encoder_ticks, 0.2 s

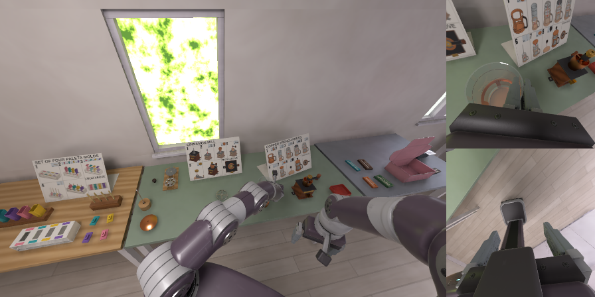R joints -6 -3 16 131 0 36 6, 311 -163 1285, 0 0 -100, 0 -100 0, 94. L joints -26 82 11 45 77 -22 122, 702 -28 1058, 77 4 -64, 4 -100 -1, 10. Torso joints 981. Base. Camera 22 30 1867, 71 28 -65, 37 -93 0
1978,2017,2234,3535,2047,2453,2119,94,1758,2986,2168,2565,2927,1800,3439,10,981,0,0,2048

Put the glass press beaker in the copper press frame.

1978,2017,2235,3535,2047,2453,2119,94,1757,3035,2156,2526,2927,1799,3438,0,981,0,0,2048
